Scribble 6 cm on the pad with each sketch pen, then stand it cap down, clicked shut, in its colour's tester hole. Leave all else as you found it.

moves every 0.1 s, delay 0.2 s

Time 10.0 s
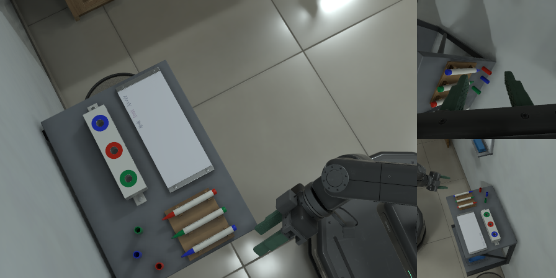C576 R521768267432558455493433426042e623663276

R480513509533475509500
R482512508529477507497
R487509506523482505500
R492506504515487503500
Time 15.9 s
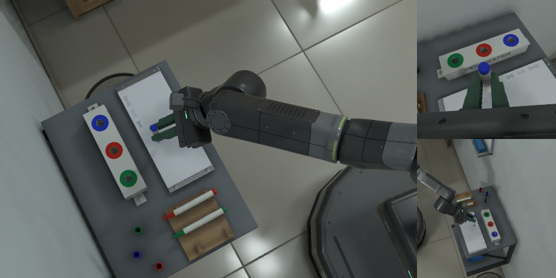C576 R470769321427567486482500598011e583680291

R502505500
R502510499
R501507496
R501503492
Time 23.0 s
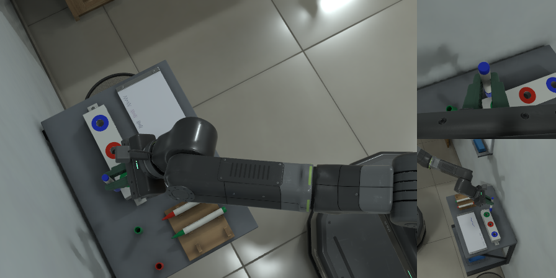C576 R448758297428568484479500598011e575684279

R484499553500506500500
R486499547500506501500
R489501539501505501500
R493505526501503501500
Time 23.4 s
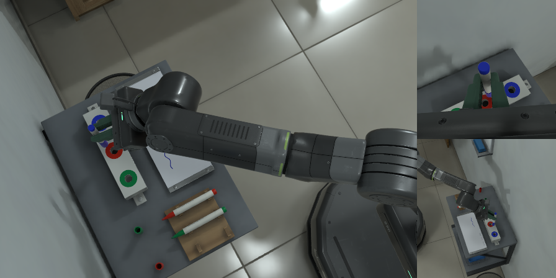C576 R441759320427568491488501599011e567692289

R497508515
R500505505500501500500
hold
R501499499
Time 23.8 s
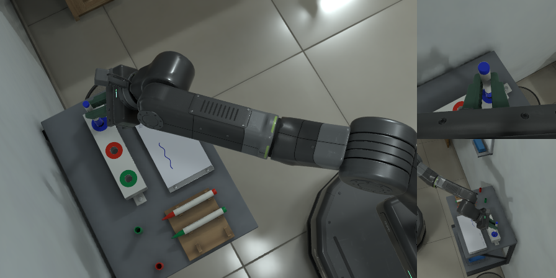C576 R437762331426567494493500600011e562698295

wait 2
R501500499
R502502499
R502504499
R501505499
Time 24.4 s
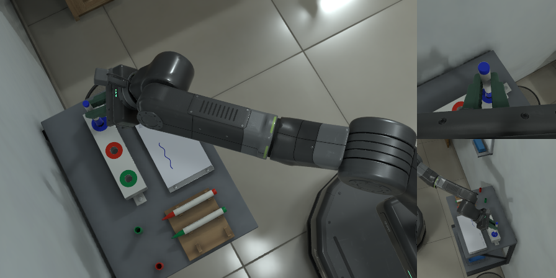C576 R437762331426567494493500600011e562698295

R501508499
R501511500
R501510500
R501508499
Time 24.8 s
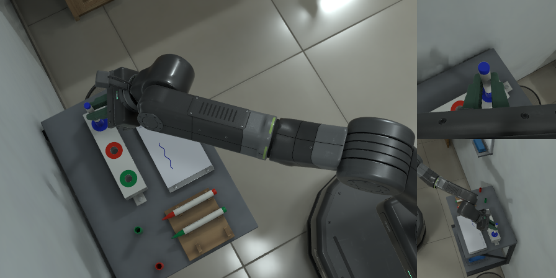C576 R437765330426568494493500600011e562699295

R502503499
hold
R501499500
hold
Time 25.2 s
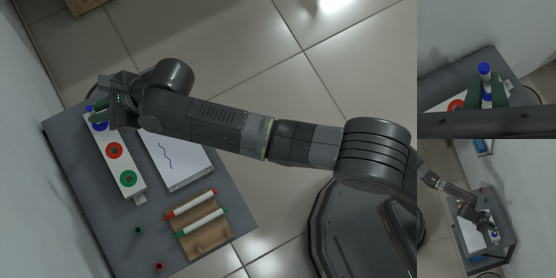C576 R438769330426567494493500600011e561699295

R501499500500500500519
hold
hold
hold
hold
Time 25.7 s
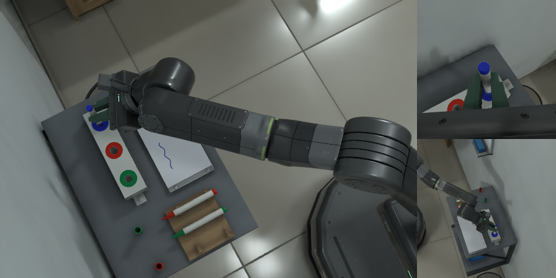C576 R438769331426568494493501600022e561700295

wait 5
R501498499
hold
R501498499
hold
hold
R510497500
R520495500502499500500
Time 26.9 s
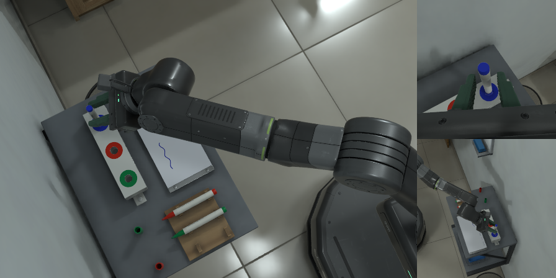C576 R437768330426568494493500600030e561700295

R530494497507492501500
R534496492514484501500
R532498487522476501500
R527501482528469502500
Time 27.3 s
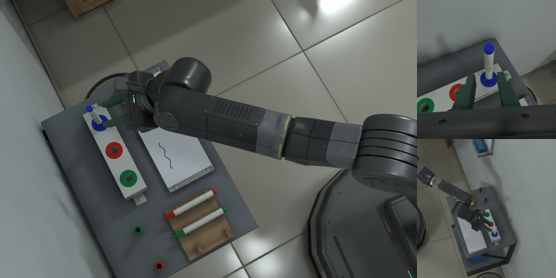C576 R449767329426567493481489598030e569691294

R524503481530466503500
R523502481531465503500
R524503481531465503500
R524503481530465504500
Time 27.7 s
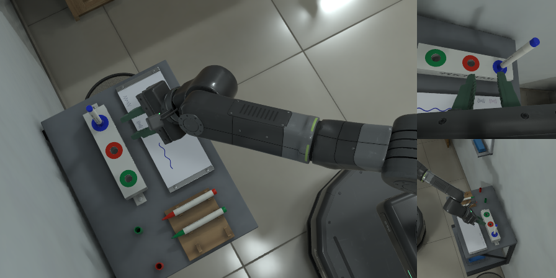C576 R458768323428568488445454570030e575686292

R524504481529465505500
R524504481529465506500
R524504481530464507500
R525505481529464507500
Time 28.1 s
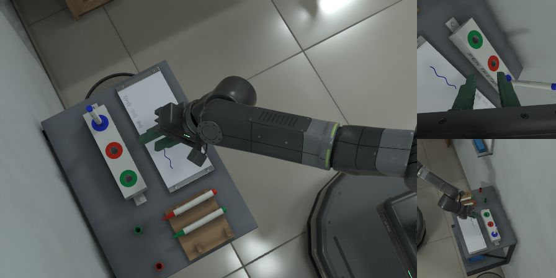C576 R468770314431570482428431508030e581681290

R525506481529465507500
R524507482529464508500
R524507481528464509500
R524507481527464509500
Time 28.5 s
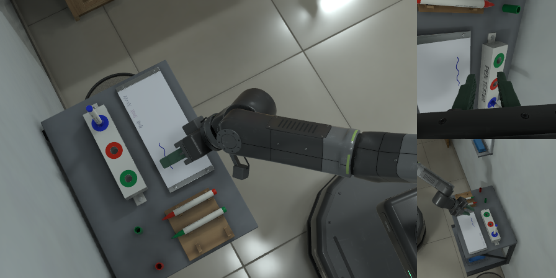C576 R479772306433571477451435442030e587677287

R524507481527464510500
R524508481527464511500
R523508482526466511500
R521507484524468510500
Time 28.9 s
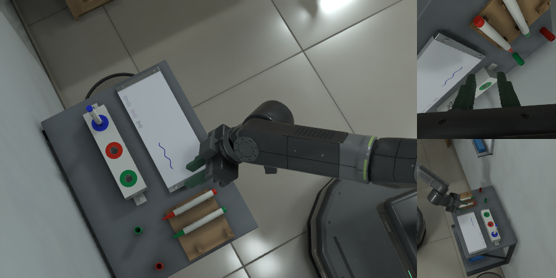C576 R489776298437572471501464407030e592674286

R516505488518475508500
R512503491512483505500
R506502495506491503500
hold
